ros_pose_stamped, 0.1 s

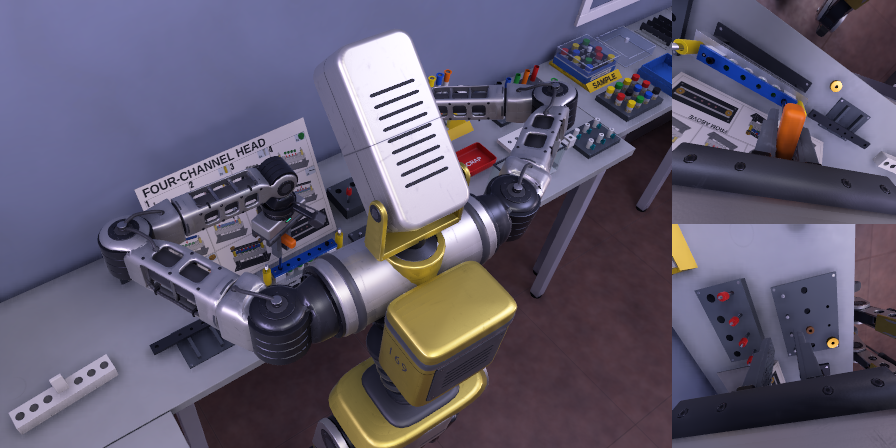R 407 -289 172, 0 0 -100, -100 -3 0, 26. L 343 68 191, 0 0 -100, -35 94 0, 15. Base. Camera -383 428 1216, 54 -37 -76, -53 -84 3
right_pose: {position: {x: 0.4075, y: -0.2889, z: 0.1721}, orientation: {x: 0.718, y: -0.696, z: 0.000, w: 0.001}}
right_gripper: {position: 0.0261}
left_pose: {position: {x: 0.3427, y: 0.0676, z: 0.1909}, orientation: {x: -0.175, y: 0.984, z: 0.001, w: 0.001}}
left_gripper: {position: 0.0151}
base: {forward: 0.0000, left: 0.0000, turn_left: 0.000}

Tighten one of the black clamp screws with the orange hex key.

right_pose: {position: {x: 0.4077, y: -0.2890, z: 0.1721}, orientation: {x: 0.718, y: -0.696, z: 0.000, w: 0.001}}
left_pose: {position: {x: 0.3427, y: 0.0696, z: 0.1899}, orientation: {x: 0.064, y: 0.998, z: 0.001, w: 0.001}}
left_gripper: {position: 0.0000}
base: {forward: 0.0001, left: 0.0000, turn_left: 0.000}
